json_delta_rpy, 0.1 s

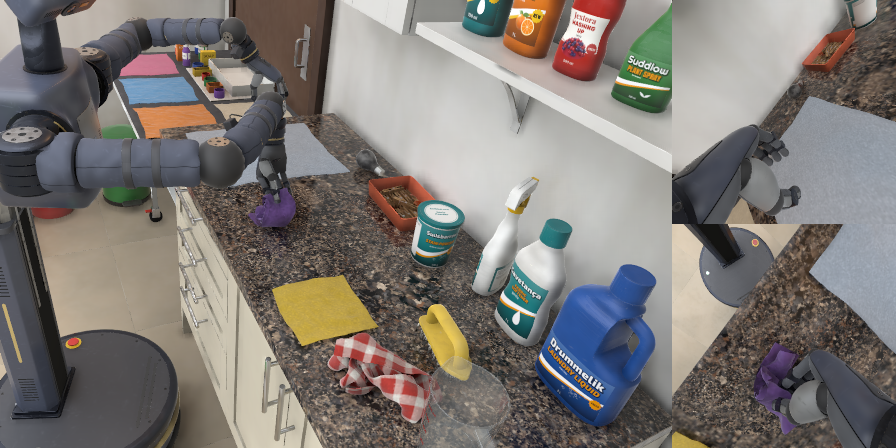R 525 -24 795, 27 -76 -59, -20 56 -81, 3, tips 14 33 126, 21 51 126, 2 50 126, -13 47 122, -27 49 110. L 517 397 867, 0 0 -100, -100 8 0, 45, tips 15 -17 124, 21 -76 125, 4 -77 125, -13 -77 122, -28 -78 109. Base. Camera 434 -1147 1509, 18 81 -56, 98 -13 12

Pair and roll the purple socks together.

{"right": {"position": {"x": -1.8, "y": 3.6, "z": -1.7}, "rotation": {"roll": -1.3, "pitch": -0.6, "yaw": 0.4}, "grip": 0.00}}
